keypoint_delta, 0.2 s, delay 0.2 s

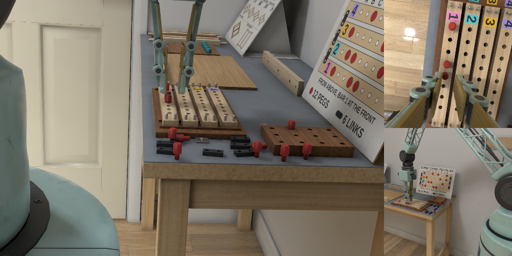R -22 254 1051, 0 100 0, 100 0 9, 24. Camera 327, 2 32 95, 100 -6 0

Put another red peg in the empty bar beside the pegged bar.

R571495469499499500500499500
